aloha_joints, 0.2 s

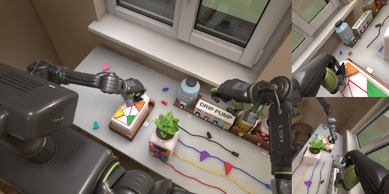R joints 133 74 -121 96 -49 76 128, 423 -338 365, 0 1 -100, 33 94 1, 17, tips 17 24 107, 17 70 108, 6 44 74, -10 40 66, -21 39 59. L joints 56 27 -77 113 30 -77 57, 442 4 121, 0 0 -100, -91 41 0, 10, tips 17 -28 107, 18 -64 108, 6 -43 68, -10 -41 61, -22 -40 55. Torso joints 447. Base. Camera -13 -288 1032, 45 24 -86, 46 -89 0
[0.971, 0.472, -1.335, 1.968, 0.527, -1.343, 0.993, 0.11, 0.017, -0.028, 0.107, 0.018, -0.064, 0.108, 0.006, -0.043, 0.068, -0.010, -0.041, 0.061, -0.022, -0.040, 0.055, 2.323, 1.295, -2.114, 1.676, -0.855, 1.323, 2.232, 0.18, 0.017, 0.024, 0.107, 0.017, 0.070, 0.108, 0.006, 0.044, 0.074, -0.010, 0.040, 0.066, -0.021, 0.039, 0.059, 0.447, 0.000, 0.000, 0.000]

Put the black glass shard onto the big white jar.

[0.972, 0.473, -1.336, 1.966, 0.529, -1.339, 0.989, 0.08, 0.017, -0.029, 0.107, 0.018, -0.061, 0.107, 0.006, -0.043, 0.069, -0.010, -0.042, 0.061, -0.021, -0.040, 0.055, 2.323, 1.295, -2.114, 1.676, -0.855, 1.323, 2.232, 0.19, 0.017, 0.024, 0.107, 0.017, 0.070, 0.107, 0.006, 0.044, 0.074, -0.010, 0.040, 0.066, -0.021, 0.039, 0.059, 0.447, 0.000, 0.000, 0.000]
